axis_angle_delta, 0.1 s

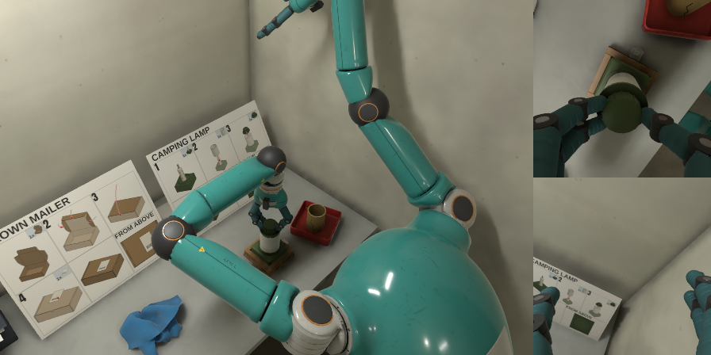R 636 -134 1421, 79 15 -60, 41 -85 33, 126, tips 0 -75 146, 12 74 147, -12 74 147. L 417 56 947, 0 0 -100, -87 -50 0, 31, tips 0 26 145, 12 -23 146, -12 -22 146. Camera -176 568 1864, 56 -47 -69, -64 -77 0

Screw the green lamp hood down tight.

right position: 0.0 0.0 0.0; index: 0.0 0.0 0.0; middle: 0.0 0.0 0.0
left position: 0.0 -0.1 0.0; rotation: -0.01 0.01 -1.00 29.9; gripper: 1.7; thumb: 0.0 -1.4 -0.4; index: 0.0 1.1 -0.3; middle: 0.0 1.0 -0.3
